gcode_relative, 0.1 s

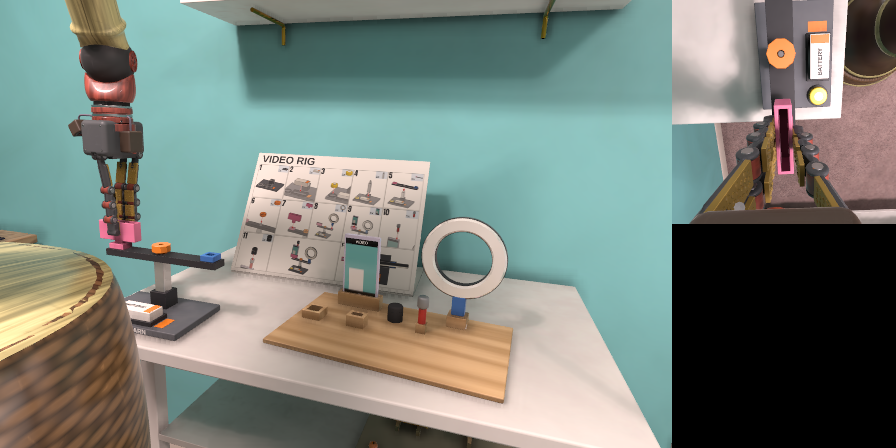R 499 201 956, -1 0 -100, -100 3 1, 16. Camera -148 -388 1142, 94 27 -22, 28 -96 3

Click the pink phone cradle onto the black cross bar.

G91 G1 X0.0 Y-0.1 Z-3.0 A0.0 B0.0 C0.0 S8.1
